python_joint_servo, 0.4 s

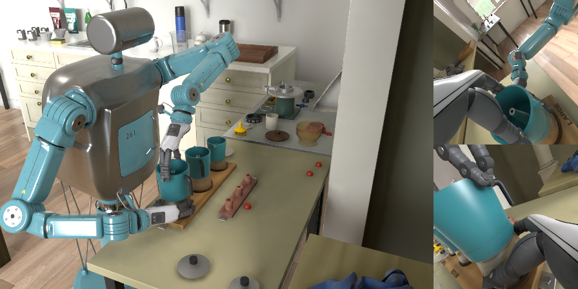R joints -6 36 -2 118 101 -52 7, 373 -137 45, -23 92 -30, 97 25 0, 85, tips 16 -2 125, 24 98 126, 7 99 125. L joints 125 5 -106 108 93 -35 26, 371 -136 168, 0 0 -100, -15 99 0, 96, tips 16 12 123, 20 -102 125, 4 -97 126. Torso joints 217. Base. Camera 937 -996 740, -39 81 -44, 90 43 -2
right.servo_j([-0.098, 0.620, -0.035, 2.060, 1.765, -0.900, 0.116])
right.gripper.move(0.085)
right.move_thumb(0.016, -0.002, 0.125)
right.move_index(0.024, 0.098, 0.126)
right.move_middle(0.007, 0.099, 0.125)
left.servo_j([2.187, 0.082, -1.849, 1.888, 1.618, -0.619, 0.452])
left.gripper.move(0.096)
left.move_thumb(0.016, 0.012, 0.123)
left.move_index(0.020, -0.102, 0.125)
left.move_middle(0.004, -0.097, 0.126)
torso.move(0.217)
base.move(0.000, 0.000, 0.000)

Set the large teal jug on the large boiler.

right.servo_j([-0.097, 0.620, -0.035, 2.060, 1.766, -0.902, 0.115])
right.gripper.move(0.071)
right.move_thumb(0.017, 0.040, 0.123)
right.move_index(0.023, 0.079, 0.129)
right.move_middle(0.006, 0.075, 0.124)
left.servo_j([1.877, 0.049, -1.580, 1.584, 2.051, -1.038, -0.669])
left.gripper.move(0.082)
left.move_thumb(0.015, -0.036, 0.125)
left.move_index(0.018, -0.077, 0.129)
left.move_middle(0.005, -0.081, 0.125)
